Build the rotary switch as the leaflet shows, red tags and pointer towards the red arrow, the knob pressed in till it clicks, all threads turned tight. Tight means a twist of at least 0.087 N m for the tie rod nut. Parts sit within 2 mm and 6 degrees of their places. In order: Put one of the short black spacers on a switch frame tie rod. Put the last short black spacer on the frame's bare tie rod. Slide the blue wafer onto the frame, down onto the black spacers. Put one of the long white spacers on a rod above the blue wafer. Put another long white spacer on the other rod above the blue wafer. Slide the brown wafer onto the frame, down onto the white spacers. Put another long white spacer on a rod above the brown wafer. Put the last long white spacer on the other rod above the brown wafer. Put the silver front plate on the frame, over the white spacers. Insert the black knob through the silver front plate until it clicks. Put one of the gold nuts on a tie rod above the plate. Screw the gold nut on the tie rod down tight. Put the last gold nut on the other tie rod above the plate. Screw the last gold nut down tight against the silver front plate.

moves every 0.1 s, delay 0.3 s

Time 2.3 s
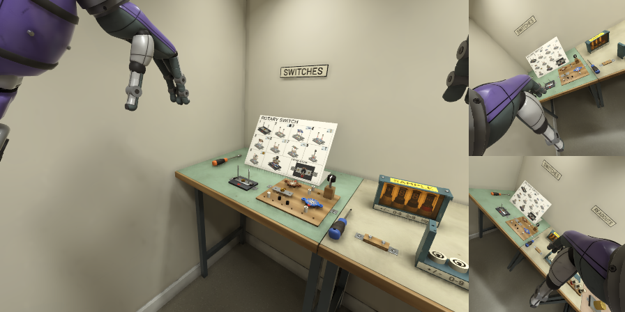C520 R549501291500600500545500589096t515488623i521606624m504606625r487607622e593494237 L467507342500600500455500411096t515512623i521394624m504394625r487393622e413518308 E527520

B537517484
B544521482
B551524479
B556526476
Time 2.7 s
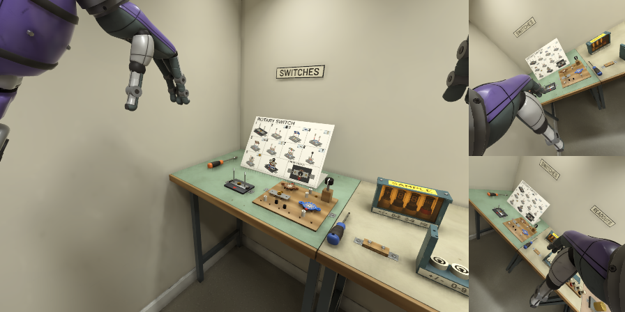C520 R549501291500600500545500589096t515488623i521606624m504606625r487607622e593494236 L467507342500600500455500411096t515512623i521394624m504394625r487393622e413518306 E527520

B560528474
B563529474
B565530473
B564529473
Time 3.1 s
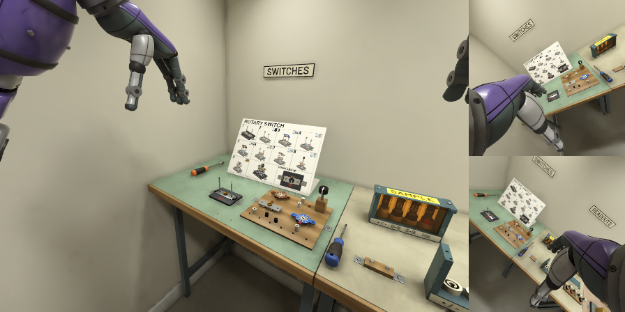C520 R549501291500600500545500589096t515488623i521606624m504606625r487607622e593494235 L467507342500600500455500411096t515512623i521394624m504394625r487393622e412518304 E527520

B563529473
B560528475
B556526477
B549523479
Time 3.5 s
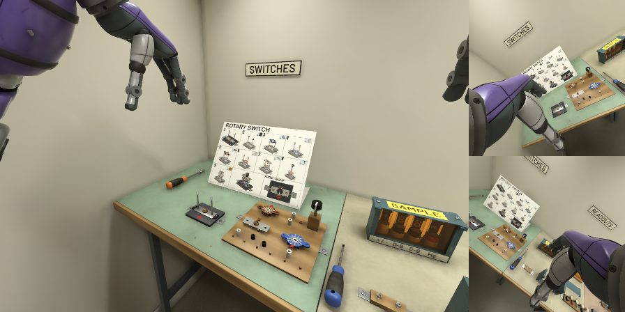C520 R549501291500600500545500589096t515488623i521606624m504606625r487607622e593494237 L467507342500600500455500411096t515512623i521394624m504394625r487393622e413518307 E527520

B543520481
B535517485
B527513489
B517508493
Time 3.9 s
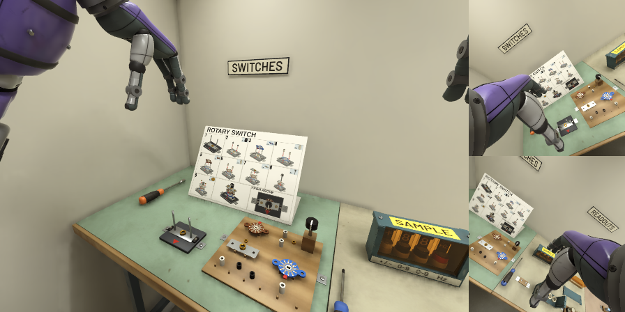C520 R549501291500600500545500590096t515488623i521606624m504606625r487607622e593494235 L467507342500600500455500411096t515512623i521394624m504394625r487393622e412518304 E527520

B507503496
hold
hold
hold
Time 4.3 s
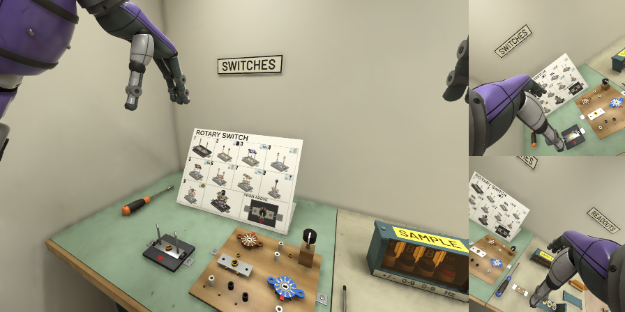C520 R549501291500600500545500590096t515488623i521606624m504606625r487607622e593494236 L467507342500600500455500411096t515512623i521394624m504394625r487393622e413517307 E527520

hold
hold
hold
hold
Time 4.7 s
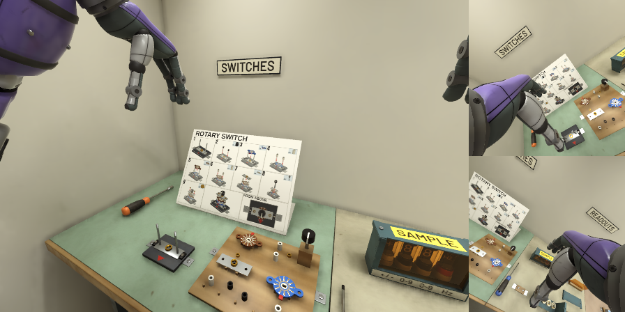C520 R549501291500600500545500589096t515488623i521606624m504606625r487607622e593494237 L467507342500600500455500411096t515512623i521394624m504394625r487393622e413518308 E527520

hold
hold
E499507
E497528
E495557
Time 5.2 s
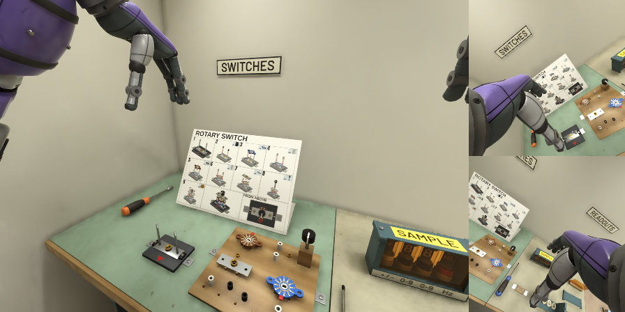C520 R549501291500600500545500589096t515488623i521606624m504606625r487607622e593494237 L467507342500600500455500411096t515512623i521394624m504394625r487393622e413518307 E527520

E493579
E493581
E494560
hold
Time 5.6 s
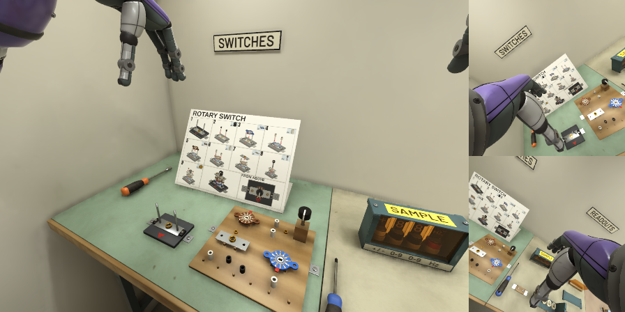C528 R549498292500600500543500590096t515488623i521606624m504606625r487607622e593491239 L466504342500600500456500410096t515512623i521394624m504394625r487393622e412515307 E526527

hold
hold
hold
hold
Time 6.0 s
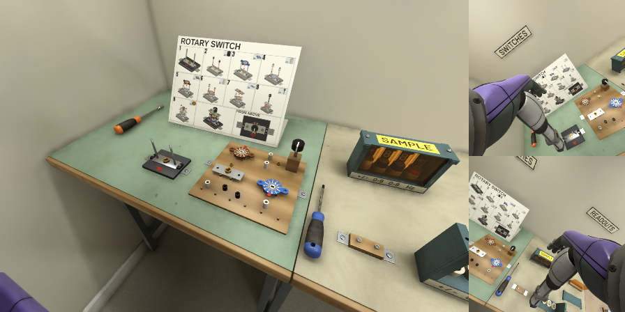C542 R547493295500600500541500591096t515488623i521606624m504606625r487607622e592486243 L463499343500600500459500409096t515512623i521394624m504394625r487393622e410510306 E525542

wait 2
Li499500500m500504500
Li498500500m500524497r500516501
Li496500500m501551480r500543492
Li495500500m502556456r502563465
Lm502536456r503550448
Lm501514472r503524456
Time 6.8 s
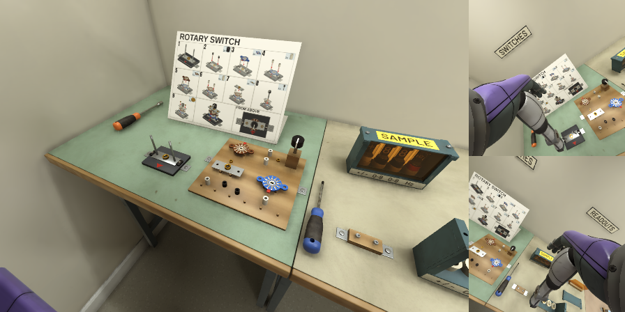C542 R547493295500600500541500591096t515488623i521606624m504606625r487607622e592486243 L463499343500600500459500409096t515512623i520394624m504401625r487396622e410510306 E525542

Lm501503491
Lm500501495r500501493
Lt500499500i500502500r500500496
L502506499500502500500t500493501i500507501
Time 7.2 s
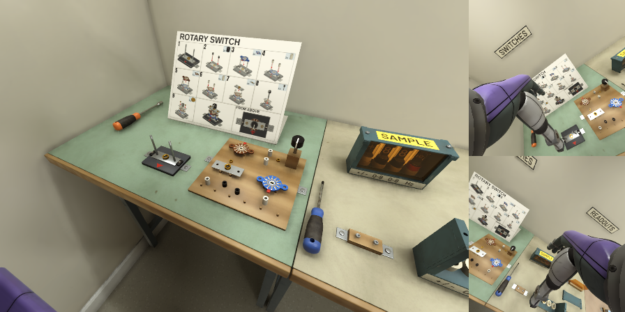C542 R547493295500600500541500591096t515488623i521606624m504606625r487607622e592486243 L463499343500600500459500409072t515512623i516396624m506455582r490459581e410510306 E525542

L504513499500504499500t500488502i500512501r500499498e489506494
L509528498499508499500t500485501m500500499e483514492
L514541496498513498500t500487500e482520492
L519553495498518497500t500490500i500506499
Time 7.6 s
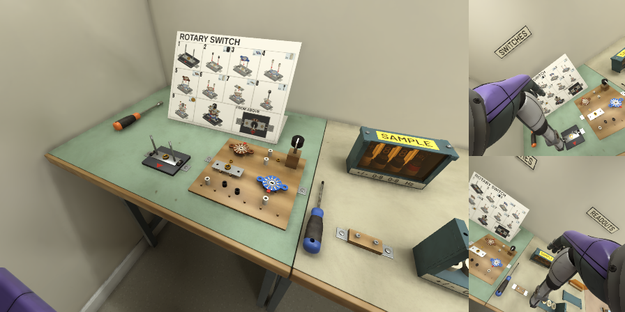C542 R547493295500600500541500591096t515488623i521606624m504606625r487607622e592486243 L463500343500600500458500409066t515510623i515401626m506456575r490460567e410510306 E525542

L521560495498520497500t500489500i500509500
L522561494497520497500t500488500i500510500
L523562494497521497500t500490500i500511500
L523563494497521497500t500491500i500511500
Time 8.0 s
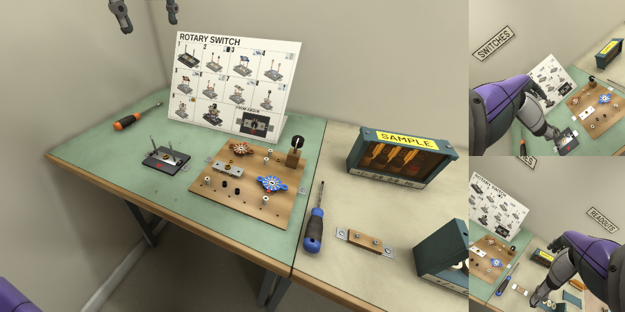C542 R547493295500600500541500591096t515488623i521606624m504606625r487607622e592486243 L467512342502600499446500416047t515495624i515410626m506456574r490460566e403518303 E525542

L522563494497521497500t500492500i500512500
L522561495497521497500t500491500i500512500
L523563495496521498500t500491500i500507500
L523562495496520498500t500496500i500505500
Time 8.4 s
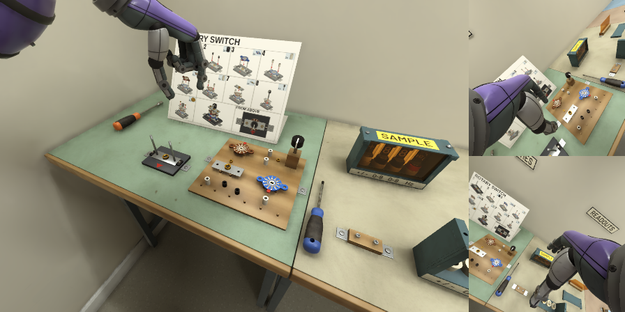C542 R547493295500600500541500591096t515488623i521606624m504606625r487607622e592486243 L478541339505600493421499438027t515482625i515424626m506456574r490460566e397528299 E525542

L522560494497519498500i500502499e512517510
L518554495498516499500t500498500
L513544497498512499500
L508532498499507499500i499500500
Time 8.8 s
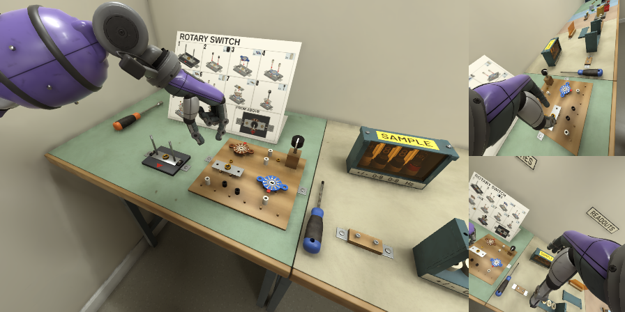C542 R547493295500600500541500591096t515488623i521606624m504606625r487607622e592486243 L487567337505599487407499464012t515472625i516434626m506456574r490460566e399536301 E525542

L504522499500503500500
L501510500
L500503500500500500500
hold
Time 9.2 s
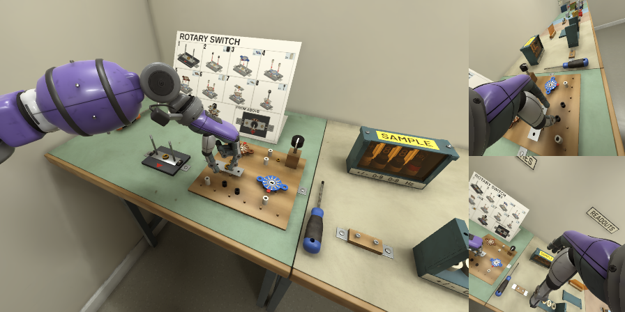C542 R547493295500600500541500591096t515488623i521606624m504606625r487607622e592486243 L493586335503598483402500482009t515471625i516436625m506456574r490460566e404542304 E525542

hold
L499504498
L498509496
L499513496
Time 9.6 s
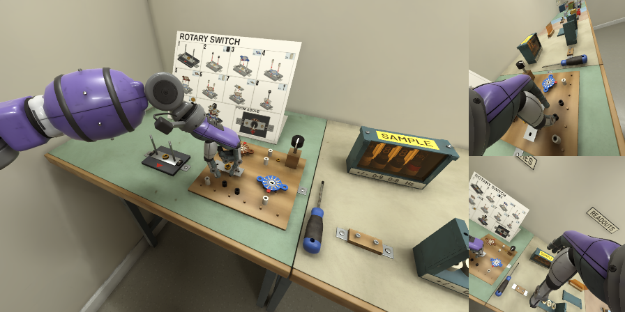C542 R547493295500600500541500591096t515488623i521606624m504606625r487607622e592486243 L493588335503598483402500483009t515471625i515436625m506456574r490460566e404543304 E525542

L500513498
L500511500
L500508500
hold
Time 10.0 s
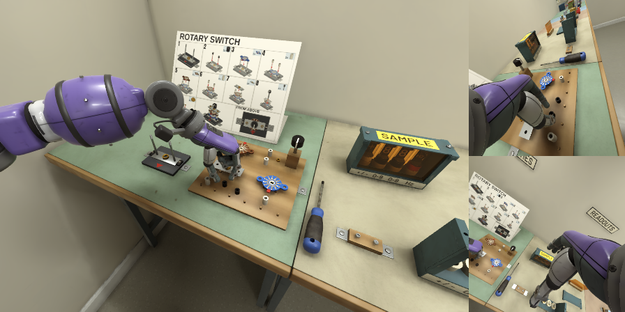C542 R547493295500600500541500591096t515488623i521606624m504606625r487607622e592486243 L493592334503598483402500482009t515471625i515436625m506456574r490460566e403544304 E525542

L500501500
hold
hold
Lt500494499i501504500
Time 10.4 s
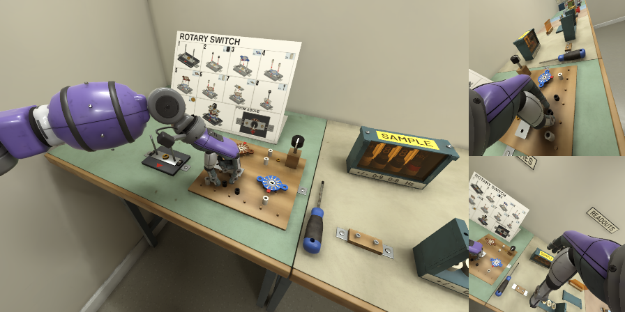C542 R547493295500600500541500591096t515488623i521606624m504606625r487607622e592486243 L493595334503598483402500483009t515471625i515436625m506456574r490460566e403545304 E525542

hold
Lt500495500i501505500
Lt500501500i500501500
Lt500497499i500504499m500500499r500500499
Lt500491497i501509497m500500497r500500497
Lt501488497i502511497
Lt501490497m500500497r500500497
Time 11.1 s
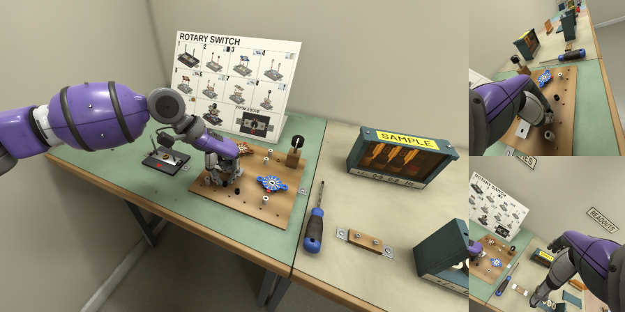C542 R547493295500600500541500591096t515488623i521606624m504606625r487607622e592486243 L493595334503598483402500482002t515466624i516440625m506456574r490460566e403545304 E525542

L500495500m500500497r500500497
L500487500i501510496m500500497r500500497
L495476502500499500500m500500497r500500497
L487465507500496500500m500500497r500500497
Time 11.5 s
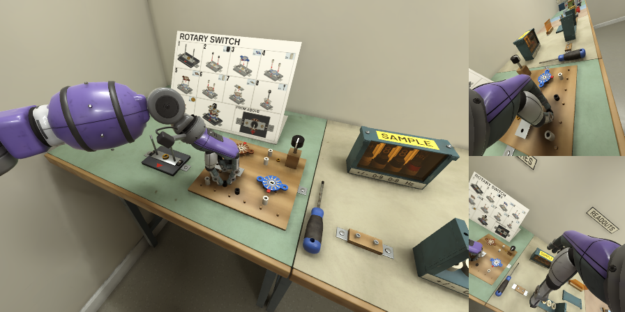C542 R547493295500600500541500591096t515488623i521606624m504606625r487607622e592486243 L493595334503598483402500482000t515464624i517442625m506456571r490460563e403545304 E525542

L472464515500492500500
L454473525500487500500i501509497m500500497r500499497
L443482531500483500500
L438485534500482500500t502490497m500500497
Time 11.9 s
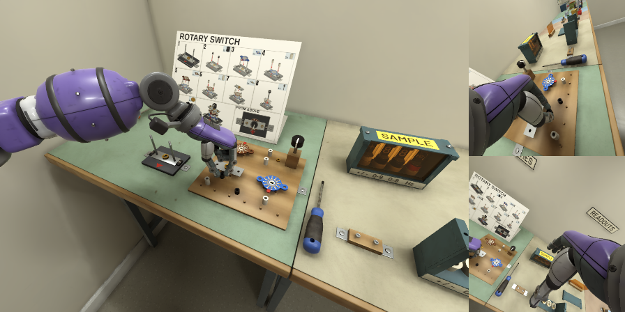C542 R547493295500600500541500591096t515488623i521606624m504606625r487607622e592486243 L492588334503598483402500481000t515464624i516443625m506456568r490460560e402542303 E525542

L438484534500482500500m500499498r500499499
L439485533500482500500
L444488531500483500500
L454493525500486501500m500500499r499499499
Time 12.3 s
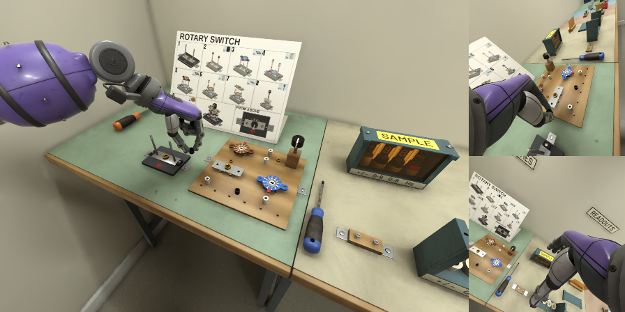C542 R547493295500600500541500591096t515488623i521606624m504606625r487607622e592486243 L469576346507599484409500459000t515464624i516442625m506456565r490459557e392536293 E525542

L468501517500491501500
L483509510500495501500
L494511504
hold
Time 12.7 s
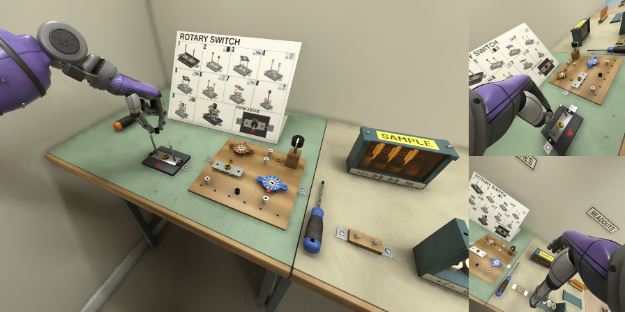C542 R547493295500600500541500591096t515488623i521606624m504606625r487607622e592486243 L449572358511598486419501441000t515464624i516442625m506455563r490458556e388533287 E525542

hold
hold
hold
hold
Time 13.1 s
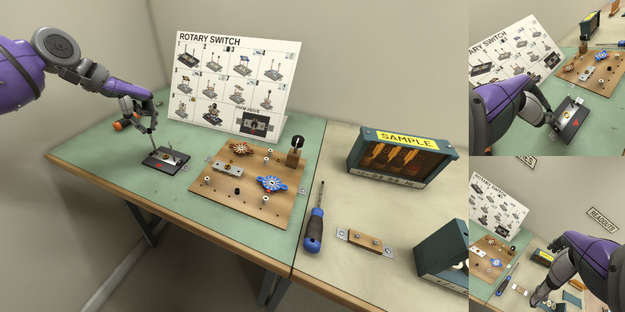C542 R547493295500600500541500591096t515488623i521606624m504606625r487607622e592486243 L442574361511598487423500436000t515464624i516442625m506455562r489457555e387533287 E525542

L500502499
L500503499500499499500
L500504499
L500504500
L500505500
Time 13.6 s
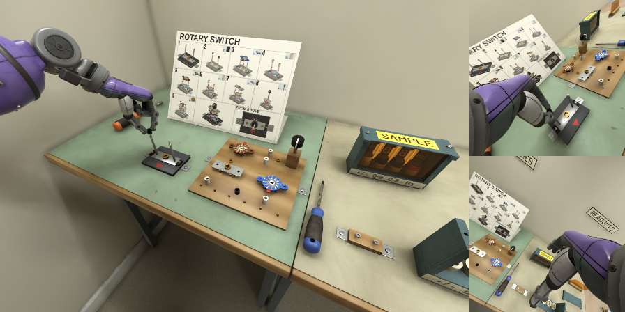C542 R547493295500600500541500591096t515488623i521606624m504606625r487607622e592486243 L442575361511599487423500436000t515464624i516442625m506455562r489457555e387533287 E525542

L500504500
L500504500
L500504500
hold
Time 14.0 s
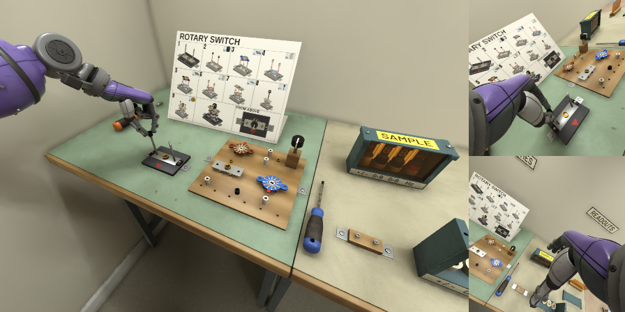C542 R547493295500600500541500591096t515488623i521606624m504606625r487607622e592486243 L442577361512598487424501435000t515464624i516442625m506455562r489457555e387533286 E525542

hold
hold
L500506500t501492498i501507498
L500513501t501494498i501506498
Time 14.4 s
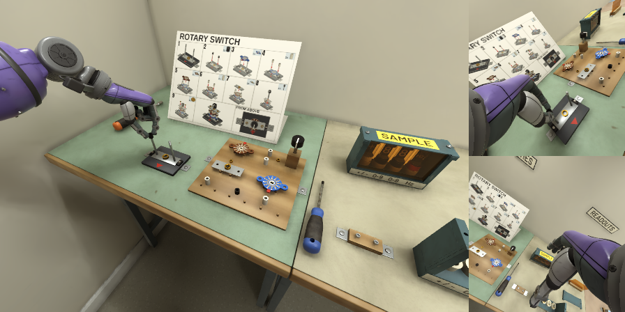C542 R547493295500600500541500591096t515488623i521606624m504606625r487607622e592486243 L442578361512598487424500435000t515464624i516442625m506455562r489457555e387533286 E525542

L500521500t501495499i501505499m500500501r500500501
L500526500t501496499i501504499
L501527500m500500502r501501502
L501524500m500501502r501501502
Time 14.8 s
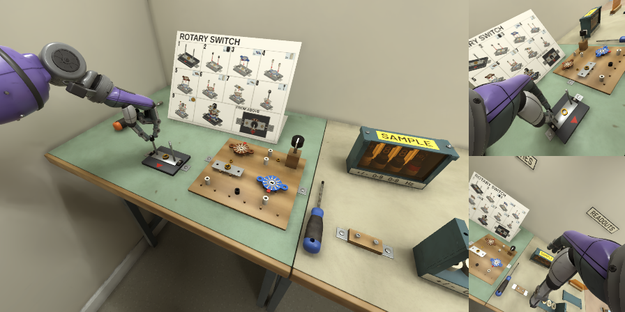C542 R547493295500600500541500591096t515488623i521606624m504606625r487607622e592486243 L442581361512598487424501435001t515464624i516442625m506455562r489457555e387533286 E525542

L500518500t501496499i500503499m500501503r500501502
L500511500r500500502
Lt501497499m500500502
L501502500
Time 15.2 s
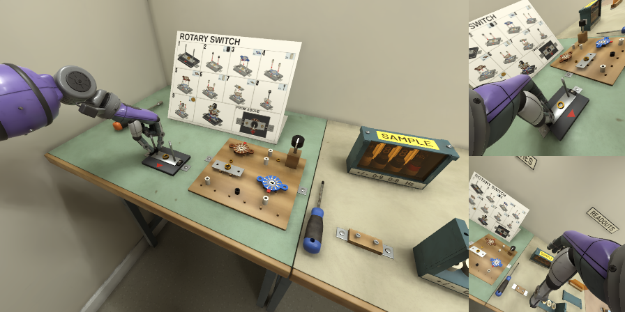C542 R547493295500600500541500591096t515488623i521606624m504606625r487607622e592486243 L442591361512598487424500435001t515465624i516442625m506455564r490458557e387535287 E525542

Lm500500501r500500501
hold
L500500500t500497499i500502499
Lt500499500i500501500
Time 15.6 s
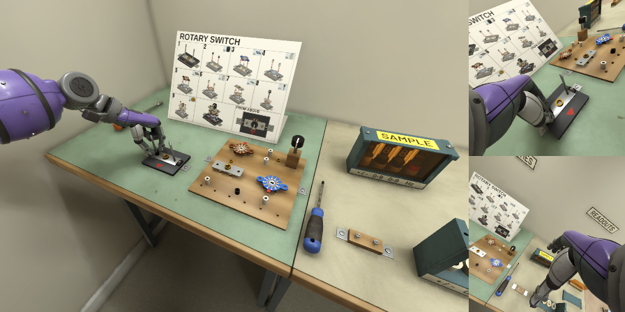C542 R547493295500600500541500591096t515488623i521606624m504606625r487607622e592486243 L442594361512598487424501435001t516465624i516442625m506456567r490458559e388536287 E525542

L500501500t500501500i500499500r500500499
Li500498500
Lt500502500i500498500
Lt500503500i499497500
Lt500503500i499497500
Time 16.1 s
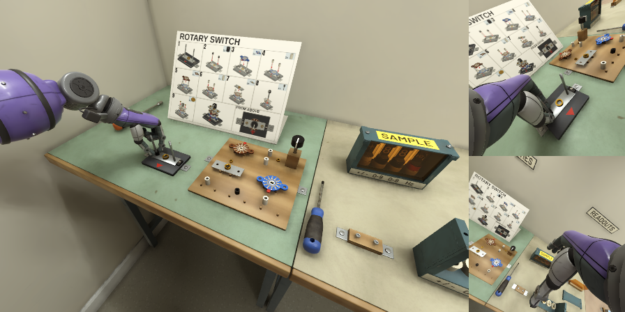C542 R547493295500600500541500591096t515488623i521606624m504606625r487607622e592486243 L442594361512598487424501435002t515466624i516441625m507456567r490458560e388536287 E525542

Li499497500m500500502r500501503
Lt500502500r500501505
Li500498500m500500502r500501505
Lm500500502r500501504
L500499500m500500502
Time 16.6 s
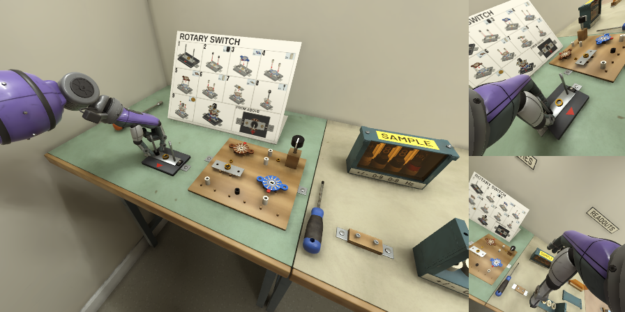C542 R547493295500600500541500591096t515488623i521606624m504606625r487607622e592486243 L442594361512598487424501435007t515469624i515438625m507456568r490458559e388536287 E525542

Lm500500502r500500502
L500498500m500500502r500500501
L500497500m500500502
L500492500m500500502
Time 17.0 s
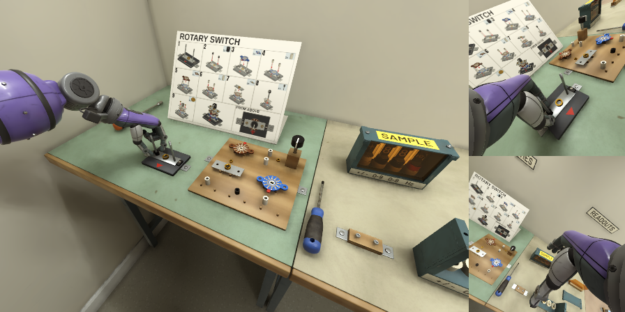C542 R547493295500600500541500591096t515488623i521606624m504606625r487607622e592486243 L442594361512598487424501435009t515470624i515436625m507456570r490460565e388536287 E525542

L500484500m500500502
L500469500
L500458499
L505454497500499500500
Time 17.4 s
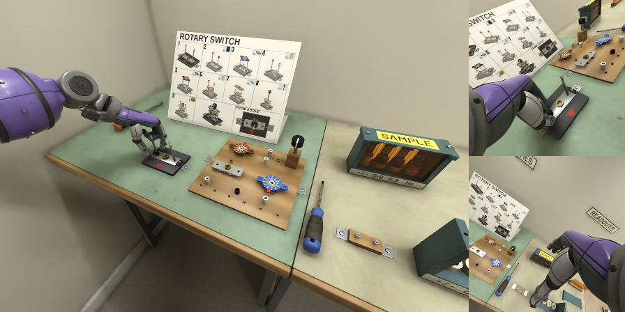C542 R547493295500600500541500591096t515488623i521606624m504606625r487607622e592486243 L442592361512598487424501435009t515470624i515436625m507456573r490460566e387535287 E525542

L512458492500496500500
L528473483500492500500
L542487475500487500500
L553496469499484500500
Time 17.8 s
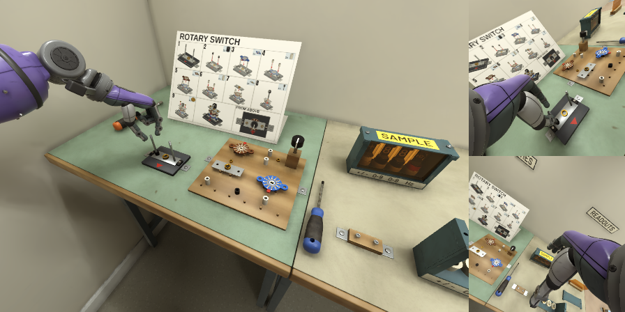C542 R547493295500600500541500591096t515488623i521606624m504606625r487607622e592486243 L443577361512598487424501435009t515470624i515436625m507456574r490460566e387533286 E525542

L556499467499483500500
L557500467500483499500
L557500467500483499500
L557500466500482499500e529516536
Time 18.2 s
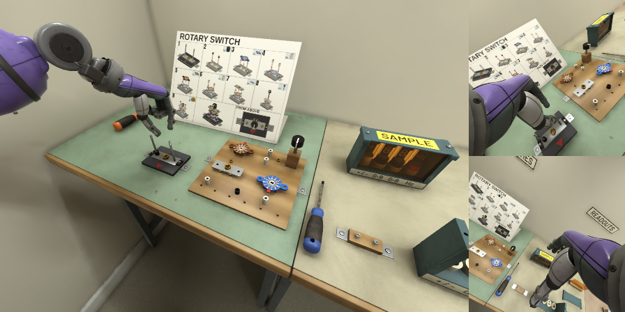C542 R547493295500600500541500591096t515488623i521606624m504606625r487607622e592486243 L458569352513599489436500423009t515470624i515436625m507456574r490460566e386531285 E525542

L556500467500482499500e540517543
L549502472500484499500
L541507477499487500500
L525518486499492500500
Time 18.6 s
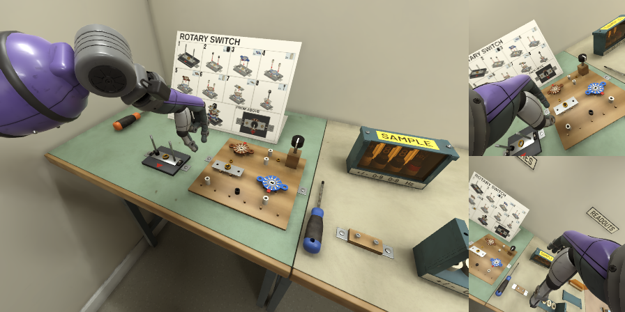C542 R547493295500600500541500591096t515488623i521606624m504606625r487607622e592486243 L479569340515599492453500412009t515470624i515436625m507456574r490460566e394537295 E525542

L512528493
L502535497
L500534499
L500527500
